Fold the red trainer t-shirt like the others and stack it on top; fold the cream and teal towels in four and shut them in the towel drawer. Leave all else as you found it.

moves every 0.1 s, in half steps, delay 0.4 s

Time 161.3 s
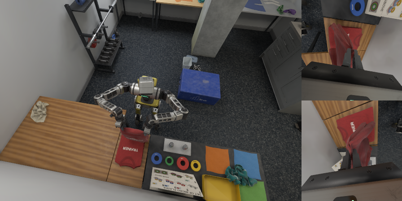C561 R446785335509593463521534592008e390762397 L496785323480593470479466409007e574751359

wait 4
B501500500
B503500500
B505500500
B507500500
B508500500
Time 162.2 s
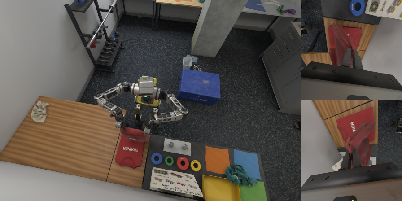C561 R446785335509593463521534592008e390762397 L496785323480593470479466409007e574751359

B509500500
B509500500
B510500500
B509500500
B508500500
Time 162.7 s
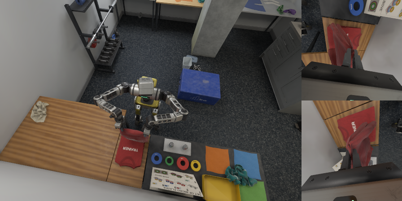C561 R445785331509593463521534592008e389762393 L495785320480593470479466409007e573751355

B507500500
B506500500
B504500500
hold
hold
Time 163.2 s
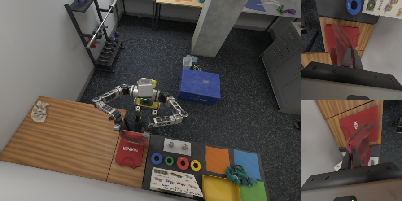C561 R444785327509593463521534592008e388762389 L494785316480593470479466409007e572751351

hold
hold
hold
hold
hold
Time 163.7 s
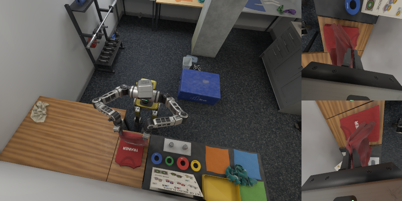C561 R444785325509593463521534592008e387762388 L493785314480593470479466409007e572751350

hold
hold
hold
hold
hold
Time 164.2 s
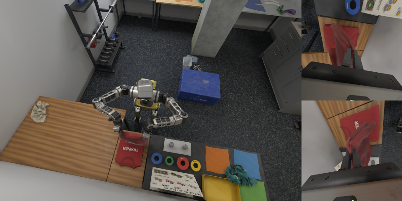C561 R444785325509593463521534592008e387762388 L493785314480593470479466409007e572751350

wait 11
R500498500e503504499 L500498500e499504502
Re506508499 Le496508502
Re506510499 Le495512504
Re507510500 Le495514504
Re508514498 Le493518503
Re511518498 Le491520503
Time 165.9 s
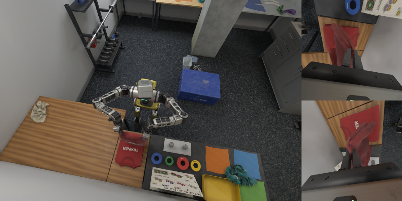C561 R444785325509593463521534592008e388763387 L493785314480593470479466409007e572752350

Re513518499 Le489522505
R500498500e513518499 Le488524507
Re514520497 Le488524507
Re514520497 Le488524507
Re514518500 Le487524505
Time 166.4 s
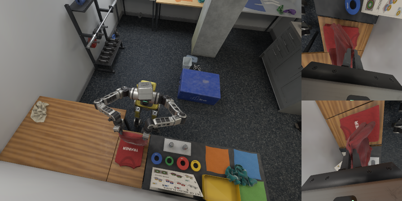C561 R444785325509593463521534592008e390766387 L493785314480593470479466409007e570756351

Re514518500 Le486524507
Re516518498 Le486522507
R500500500e514518500 Le487520505
Re512514501 Le488518507
Re512512501 Le489514505
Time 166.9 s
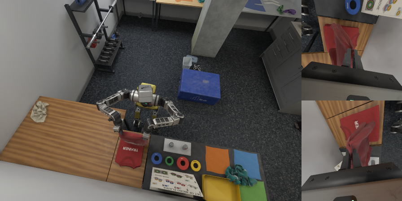C561 R444785325509593463521534592008e394773387 L493785314480593470478466409007e566764353

R500500500 L500502500
R500502500e504506501 Le496508502
hold
hold
hold
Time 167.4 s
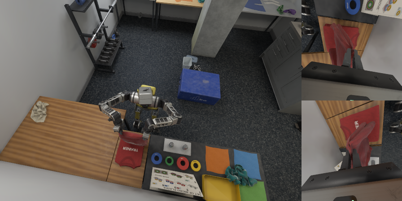C561 R444785325509593463521534592008e397776387 L493785314480593470478466409007e563768354

hold
hold
hold
hold
R487500479492500502500e494498506 L489500481492500502500
R477502458483498503500e489496512 L478502461483498503500
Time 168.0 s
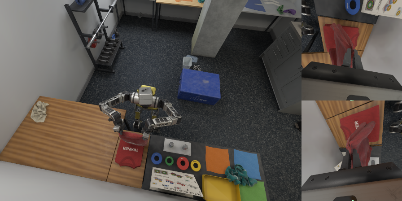C561 R444785325509593463521534592008e398777387 L493785314480593470478466409007e563769354

R472504448478498504500e486502510 L474504453479498503500
R472502448478498504500 L476502453478498504500
R474502449478498504500 L476502453478498504500
R474502449478498504500 L476502453478498504500
R474502449478498504500 L475502454478498504500
R476500450478498504500 L475500454478498504500
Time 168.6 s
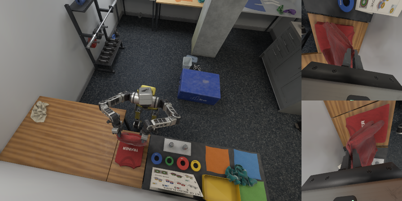C561 R440785318508589454519544588008e396777388 L490786307479589460480456412007e561769354

R476500450478498504500 L475500454478498504500
R475502452479498503500 L478500454478498504500
R476502450477498502500 L479502452478496504500
R479502449478498504500 L481502453479498505500
R483504450481498504500 L484504453482500505500
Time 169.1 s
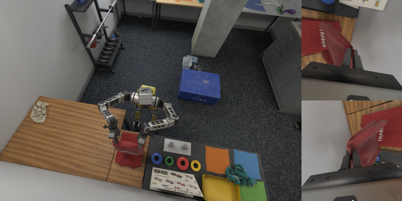C561 R433786304505578438515561578008e393781388 L483786295477579443484439422007e557771352

R487506451484500502500 L487506451483500503500
R489506449486500503500 L487506451484498502500
R489506449486500503500 L489506452486500503500
R490508450486500503500 L492506451486500503500
R492506451486500503500 L493508449486500503500
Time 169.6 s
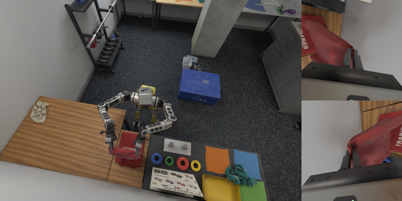C561 R427787289505564423511576564008e392786386 L477787280475565428489424436007e553774349

R490506450486502503500 L491506448486500503500
R490506450484502502500 L491506448486500503500
R493508449484500502500 L492506451486500503500
R493506449486500503500 L492508451486500503500
R490506450486500503500 L493506449486500503500
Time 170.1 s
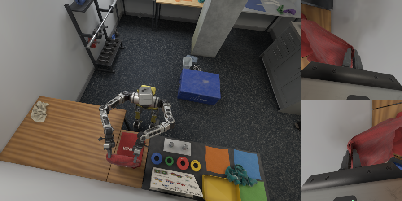C561 R424789277503556417509582556007e396789382 L474789268474556421490417445007e549777347

R492506454486500503500 L492506454487500501500
R495504472 L495502472
R498500492 L498500492
L500496500497500501500
hold
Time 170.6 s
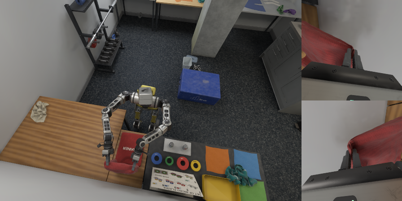C561 R422791262502544410508589544007e403793375 L472791253473544415492411456007e541784344

hold
L502500501
hold
hold
R500500500497500501500
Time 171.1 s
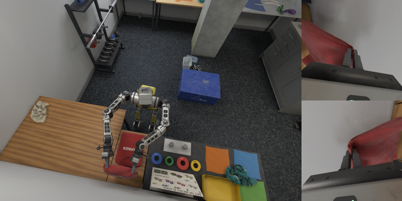C561 R421792259502542409507590542007e404794375 L471791250473542414492409458007e540784344

hold
hold
hold
hold
R497498501
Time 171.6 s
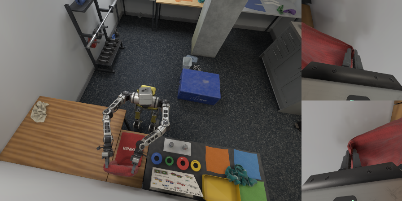C561 R421791259502541409507591541007e404794375 L472791250473542414492409458007e540784344

hold
hold
hold
hold
hold
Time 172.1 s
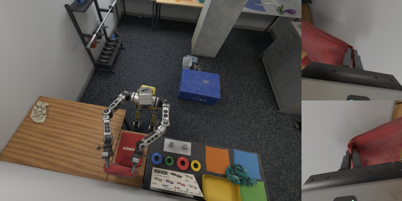C561 R421792259502541409507591541007e404794375 L472791250473542414492409458007e540784344

hold
hold
hold
hold
hold
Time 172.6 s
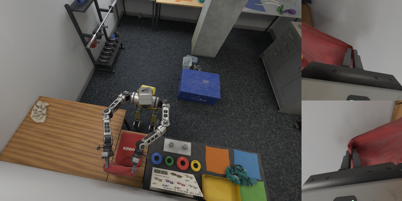C561 R421791259502541409507591541007e404794375 L472791250473542414492409458007e540784344

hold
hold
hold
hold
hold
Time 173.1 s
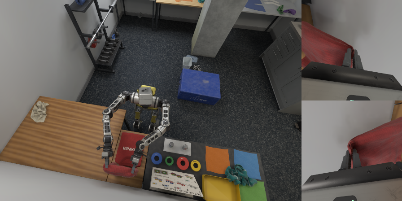C561 R421791259502541409507591541007e404794375 L472791250473542414492409458007e540784344

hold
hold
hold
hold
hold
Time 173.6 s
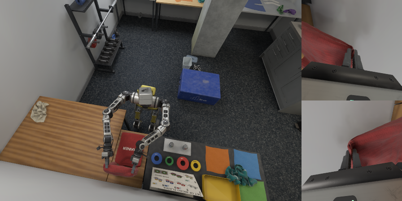C561 R421791259502541409507591541007e404794375 L472791250473542414492409458007e540784344

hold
R502514501 L499514502499500502500
R502528504 L499530504
R502536504 L501538506
R501534506 L501536506
R500534507 L502534508
R502534511 L502534511
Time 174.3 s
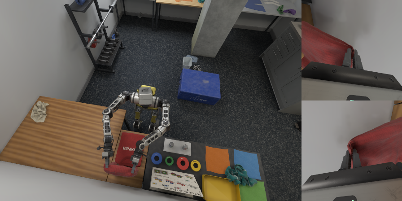C561 R421794260501542409507591542007e403794375 L471793251472542413493409458007e541785344

R503534517501498498500 L503532517502500501500
R504532522504498498500 L503532521504500501500e516498501
R502530526506500499500 L505532525506500499500
R505532528506500499500 L505530528506500499500
R505532528506500499500 L505530528506500499500
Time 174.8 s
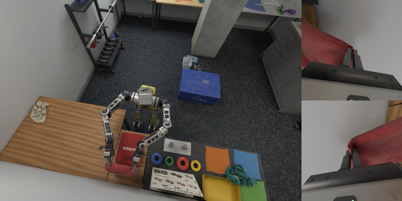C561 R422803262502542409507591542007e398799377 L472803253472542414493409458007e545787342

R504532529506500499500 L504532529506500499500
R504530529506500499500 L504532529506500499500
R504532529506500499500 L504532529506500499500
R504532529507500500500 L504532529506500499500
R504532529507500500500 L507532529507500497500
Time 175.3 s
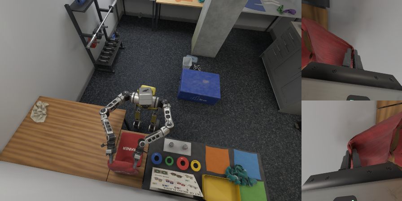C561 R423813270503547412508588547007e391803382 L473813261473547416492412453007e551788342

R504530529506500499500 L507530529507500497500
R506530531506500499500 L504530529507500500500
R506530531506500499500 L504530529506500499500
R506528531506500499500 L505530532506500499500
R503528531506500499500 L507528533506500499500
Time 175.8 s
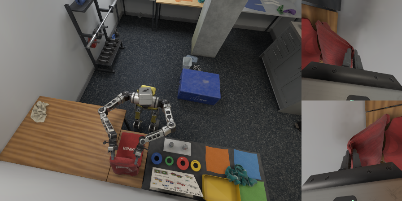C561 R424821278503552414509585552007e386806386 L475821269473552419491415448007e556789342

R506528531506500499500 L505528532506500499500
R506528531506500499500 L506528531506500499500
R507528533506500499500 L506528531507500500500
R505528532506500499500 L505526532507498500500
R505528532507500500500 L505526532507500497500
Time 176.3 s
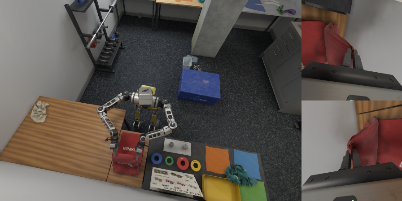C561 R426829286504556417510582556007e382809390 L476829278474557422490418444007e559791342

R505528532508500498500 L505528532507500497500
R507528533 L505530532506500499500
R505528532506500499500 L505528532506500499500e504500501
R505528532507500500500 L505528532507500500500
R508528532508500498500 L508526532507500500500
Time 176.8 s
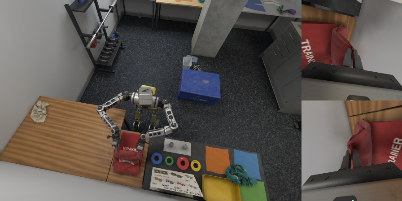C561 R427836294504560420510579560007e379811393 L477836286474561425490421439007e561792342

R505528532508500498500 L508528532506500499500
R505526532506500499500 L505526532507500497500
R507526533506500499500 L504526534507500497500
R507526533508500498500 L505526535506500499500
R507524533508500498500 L507526533507500500500
